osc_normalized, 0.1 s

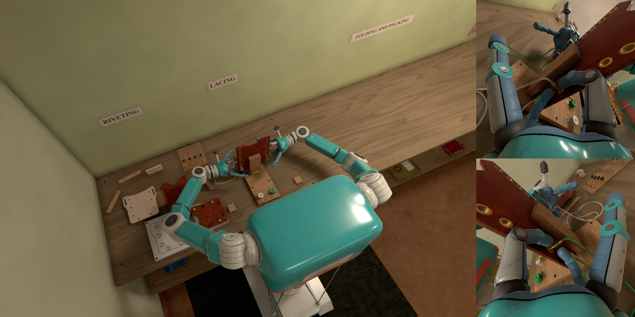R 493 -62 124, 0 99 -14, 0 -14 -99, 15, tips 0 -14 111, 86 0 116, 0 14 111, -86 0 116. L 493 72 123, 2 -99 -14, -1 -14 99, 15, tips 0 14 112, 85 0 117, 0 -14 112, -84 0 117. Base. Camera -244 330 1379, 51 -17 -84, -40 -92 -5

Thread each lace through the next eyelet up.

[0.000, 0.000, 0.000, 0.000, 0.000, 0.000, 0.72, 0.000, 0.000, 0.000, 0.007, 0.000, -0.008, 0.000, 0.000, 0.000, 0.000, 0.000, 0.000, 0.000, 0.000, 0.000, 0.000, 0.000, 0.000, 0.71, 0.000, 0.000, 0.000, 0.010, 0.000, -0.010, 0.000, 0.000, 0.000, -0.013, 0.000, -0.010, 0.000, 0.000, 0.000]
